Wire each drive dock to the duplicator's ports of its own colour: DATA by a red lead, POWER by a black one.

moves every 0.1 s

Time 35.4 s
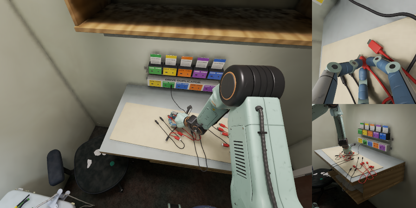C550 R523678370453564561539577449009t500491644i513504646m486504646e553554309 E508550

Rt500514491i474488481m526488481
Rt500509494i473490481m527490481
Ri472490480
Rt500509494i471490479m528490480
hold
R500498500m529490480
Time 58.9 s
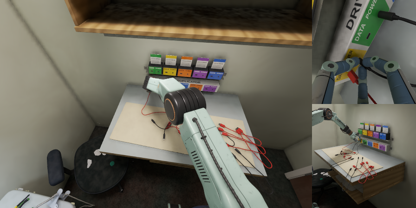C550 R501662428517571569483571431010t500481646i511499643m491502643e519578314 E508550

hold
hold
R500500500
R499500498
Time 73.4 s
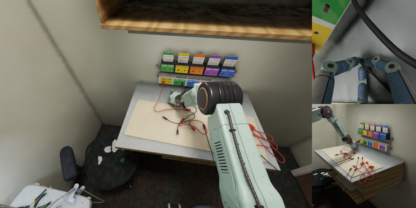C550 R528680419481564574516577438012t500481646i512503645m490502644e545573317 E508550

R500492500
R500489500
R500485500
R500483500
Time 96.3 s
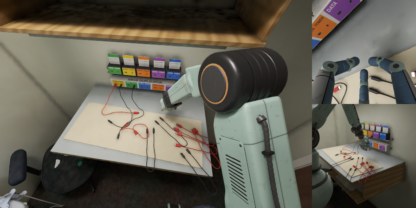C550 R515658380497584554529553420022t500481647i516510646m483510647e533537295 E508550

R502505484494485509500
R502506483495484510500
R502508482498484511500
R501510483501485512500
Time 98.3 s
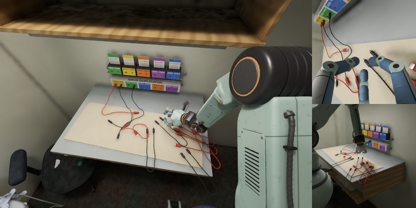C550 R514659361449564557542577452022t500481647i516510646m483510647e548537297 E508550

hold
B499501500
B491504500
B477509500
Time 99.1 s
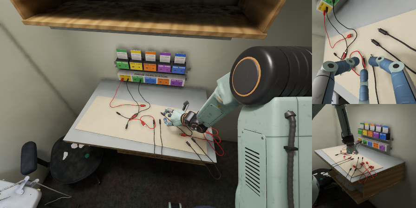C549 R514659361449564557543577452022t500481647i516510646m483510647e550537300 E508550

R502501503500500500500 B487506500
hold
hold
hold
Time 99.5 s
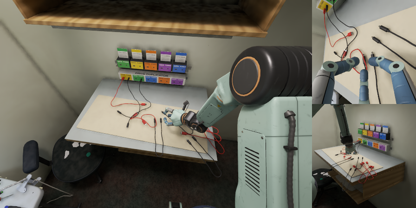C550 R514660361449564557542577452022t500481647i516510646m483510647e548537296 E508550

R499499498
hold
R500500500
hold
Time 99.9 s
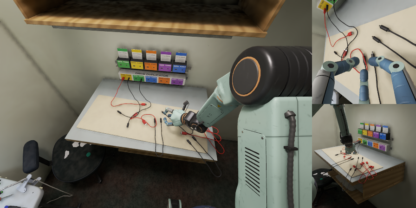C550 R514659361449564557543577452022t500481647i516510646m483510647e548537297 E508550

hold
hold
R503502506495498502500
R507503513490497503500
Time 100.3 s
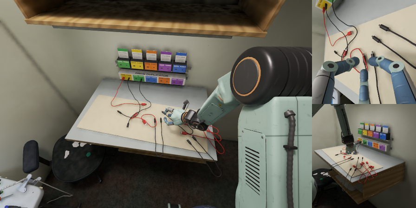C550 R514660363447566553542575449022t500481647i516510646m483510647e549538297 E508550

R510504516489497502500
R509505515489497499500
R509505515490497496500
R508505516491497494500
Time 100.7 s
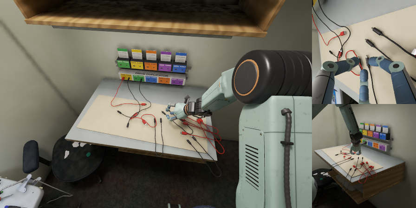C550 R518662369446574540546565440022t500481647i516510646m483510647e552540300 E508550

R508505515491497492500
R507505514492498491500
R507506514494500489500
R507508513495501487500
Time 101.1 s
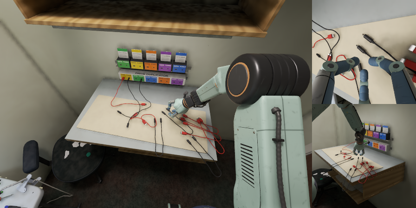C550 R521665374455584531555553435022t500481647i516510646m483510647e550543302 E508550

R506508513496501487500
R506509513498501487500
R507512513499502489500
R506513513500502493500
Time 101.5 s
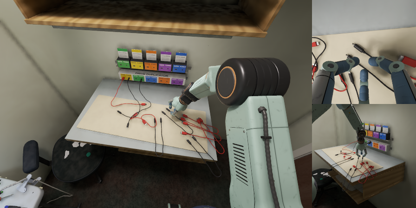C550 R525670381473592528562539432022t500481647i516510646m484510647e547547305 E508550

R504508508500501496500
R502503502
hold
hold
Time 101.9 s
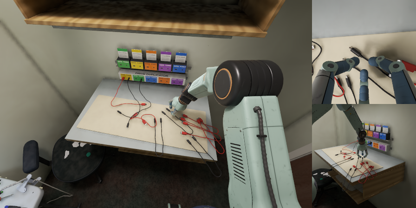C550 R526671382475593528563537432022t500481647i516510646m483510647e546549306 E508550

R493503508500498500500
R485507516500497500500
R481509520500496500500
R483508519500497500500
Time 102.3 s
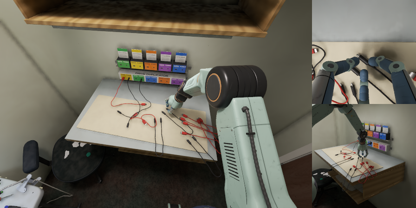C550 R520674388474593526566537434022t500481647i516510646m483510647e544555309 E508550

R490507511
R497507503
R499507500
R500505500
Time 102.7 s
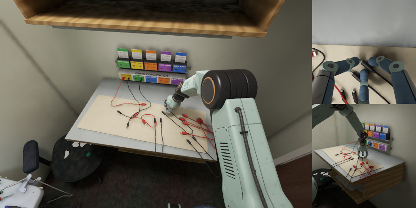C550 R518677390473593526566537435022t500481647i516510646m483510647e542559312 E508550

hold
hold
R500500500
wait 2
R501500501500502500500
R503500503500505500500
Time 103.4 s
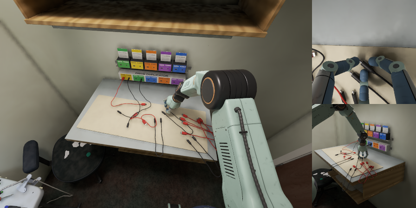C550 R518677390474593526565537434022t500481647i516510646m483510647e542559312 E508550

R504500504500509500500
R506500505500512500500
R507500505501514500500
R508501506501516500500
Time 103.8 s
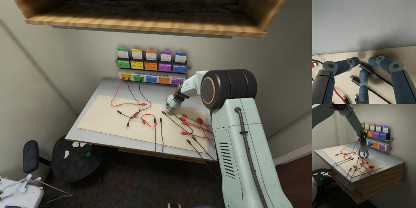C550 R521677393478593531553538424023t500481647i516510646m482509647e542559312 E508550

R508502506500516500500
R508502505500514500500m502501500
R506500503500508500500m503501500
R502497500m503501500
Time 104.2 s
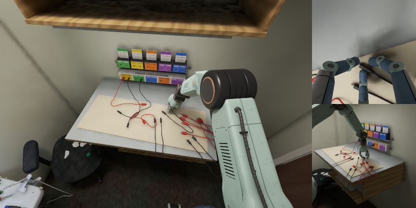C550 R524677394484593534538538415023t500481647i516510646m482509647e542558311 E508550

R500491500m503502500
R499487500500499499500
R499490499m500500499
Rm499499500
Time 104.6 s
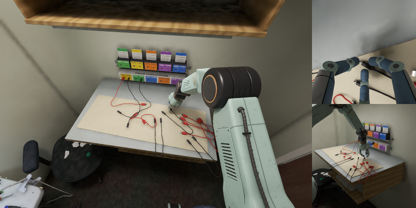C550 R524673394484593534539537416022t500481647i516510646m485510646e542556310 E508550

hold
hold
R500499498503498503500
R501499495507498504500
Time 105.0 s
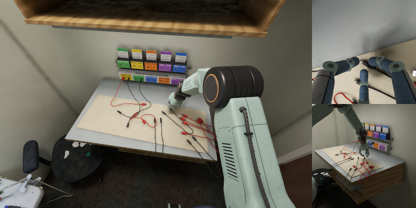C550 R524673393481591537539541418022t500481647i516510646m484510647e543555309 E508550

R503499494507498504500
R503500495505499503500
R502500496504499502500
R502500496504499502500
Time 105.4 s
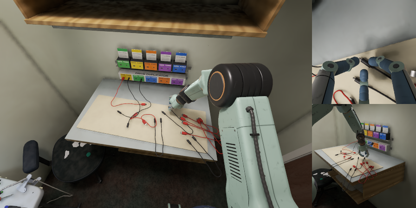C550 R525672392478587543539549422022t500481647i516510646m484510647e544552308 E508550

R502500497504499502500
R501500497504499502500
R501500497503499502500
R501500497503499502500
